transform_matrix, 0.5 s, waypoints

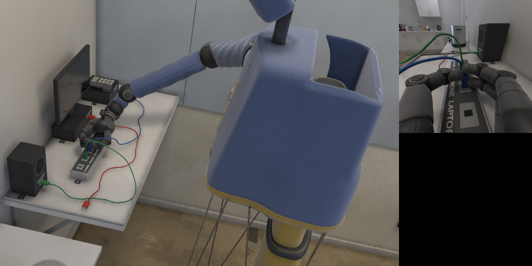R 728 -214 72, 2 99 -15, 100 -4 -7, 2, tips 0 -16 158, 15 3 159, -15 15 161. Base. Camera 25 1228 1289, 14 -81 -57, -96 -25 13
matrix: 0.077 0.997 0.024 0.728 0.148 -0.036 0.988 -0.214 0.986 -0.072 -0.150 0.072; gripper: 0.002; thumb: 0.000 -0.016 0.158; index: 0.015 0.003 0.159; middle: -0.015 0.015 0.161
base: 0.000 0.000 0.000

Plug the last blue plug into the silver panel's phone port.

matrix: 0.077 0.997 0.023 0.728 0.147 -0.034 0.989 -0.214 0.986 -0.073 -0.149 0.068; gripper: 0.029; thumb: 0.000 -0.029 0.160; index: 0.015 0.023 0.159; middle: -0.015 0.028 0.160
